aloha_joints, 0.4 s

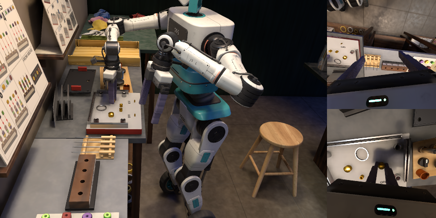R joints 79 20 -88 97 80 -89 -73, 435 -43 49, 0 0 -100, -51 -86 -1, 24. L joints 71 77 -49 123 90 -103 44, 396 351 212, 21 0 -98, 0 100 0, 128. Torso joints 394. Base. Camera 746 1278 806, -35 -79 -51, -93 37 7
[1.245, 1.340, -0.856, 2.148, 1.571, -1.790, 0.764, 1.00, 1.384, 0.357, -1.534, 1.687, 1.392, -1.557, -1.275, 0.19, 0.394, 0.000, 0.000, 0.000]

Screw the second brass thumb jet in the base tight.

[1.243, 1.338, -0.858, 2.150, 1.568, -1.788, 0.767, 1.00, 1.346, 0.361, -1.492, 1.691, 1.358, -1.587, -0.373, 0.00, 0.395, 0.000, 0.000, 0.000]
